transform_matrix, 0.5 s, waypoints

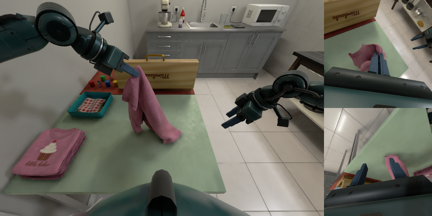R 437 -257 982, 22 36 -91, -82 57 3, 60. L 496 92 1148, 43 -54 -72, -70 -71 11, 3. Base. Head 0 43. Camera 112 0 1347, 73 0 -68, 0 -100 0
right matrix: -0.523 -0.824 0.217 0.437 -0.741 0.566 0.362 -0.257 -0.421 0.029 -0.907 0.982; gripper: 0.060
left matrix: 0.570 -0.698 0.434 0.496 -0.454 -0.708 -0.542 0.092 0.685 0.112 -0.720 1.148; gripper: 0.003
base: 0.000 0.000 0.000
head: -0.001 0.752

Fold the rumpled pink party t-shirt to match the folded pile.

left matrix: 0.347 -0.812 0.469 0.499 -0.631 -0.572 -0.523 0.085 0.693 -0.114 -0.712 1.204
